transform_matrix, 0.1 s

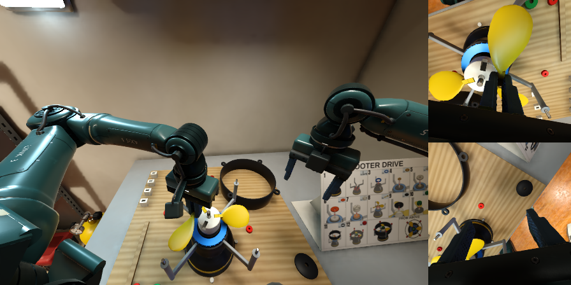R 429 -99 294, 0 0 -100, -39 -92 0, 80. L 299 155 229, 0 0 -100, 7 100 0, 8. Base. Camera 113 32 580, 79 30 -54, 35 -94 0
right matrix: 0.922 -0.388 0.003 0.429 -0.388 -0.922 -0.001 -0.099 0.003 0.000 -1.000 0.294; gripper: 0.080
left matrix: -0.998 0.066 -0.004 0.299 0.066 0.998 0.004 0.155 0.004 0.003 -1.000 0.229; gripper: 0.008
base: 0.000 0.000 0.000

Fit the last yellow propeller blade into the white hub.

right matrix: 0.922 -0.388 0.003 0.429 -0.388 -0.922 -0.001 -0.100 0.003 0.000 -1.000 0.294
left matrix: -0.998 0.058 -0.003 0.297 0.058 0.998 0.004 0.135 0.004 0.004 -1.000 0.224; gripper: 0.000
